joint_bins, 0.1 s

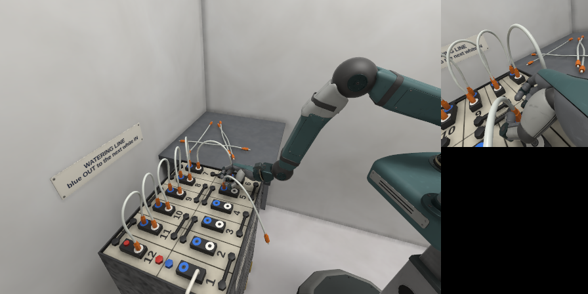R joints -66 65 100 -52 71, 297 624 914, -25 83 -50, 96 29 0, 15, tips 17 26 107, 17 68 108, 6 43 74. Torso joints 744. Base. Camera -321 679 1479, 84 -7 -54, -8 -100 -1

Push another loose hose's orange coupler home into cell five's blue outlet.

127 128 129 127 128 28 128 132 128 128 123 128 128 128 128 128 128 128 128
